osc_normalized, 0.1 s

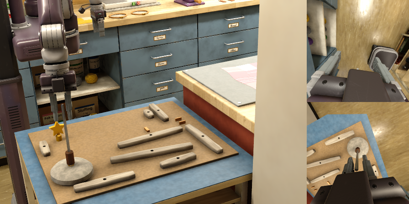R -51 -638 207, -4 -15 -99, -97 22 1, 28. L 398 503 130, 0 0 -100, 0 -100 0, 94. Base. Camera -249 -1812 737, 35 85 -40, 92 -40 -5

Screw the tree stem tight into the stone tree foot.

[-0.005, -0.003, 0.019, 0.060, -0.010, -0.012, 0.41, 0.000, 0.000, 0.000, 0.000, 0.000, 0.000, -1.00, 0.000, 0.000, 0.000]
